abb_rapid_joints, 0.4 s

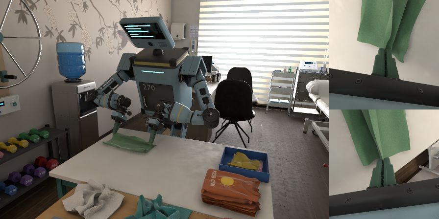R joints 55 40 -74 133 14 -94 -10, 376 -142 847, 53 1 -85, 85 -2 53, 2. L joints 57 38 -78 132 14 -96 -8, 375 130 845, 53 0 -85, -85 -1 -53, 2. Torso joints 467. Base. Camera 1487 793 1420, -85 -44 -28, -47 88 2
T_ROB_R: MoveAbsJ [54.8,40.4,-74.4,133.3,14.4,-94.1,-10.0], vmax, fine, tool0;
T_ROB_R: g_MoveTo 2.2;
T_ROB_L: MoveAbsJ [57.3,38.0,-77.5,132.2,14.4,-95.8,-8.0], vmax, fine, tool0;
T_ROB_L: g_MoveTo 2.1;
Set_torso [467.1];
Set_base [0.0,0.0,0.0];

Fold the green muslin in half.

T_ROB_R: MoveAbsJ [51.2,41.1,-78.0,132.3,5.9,-91.0,-8.0], vmax, fine, tool0;
T_ROB_R: g_MoveTo 4.0;
T_ROB_L: MoveAbsJ [54.6,38.5,-82.3,130.9,5.9,-92.9,-5.3], vmax, fine, tool0;
T_ROB_L: g_MoveTo 5.0;
Set_torso [468.1];
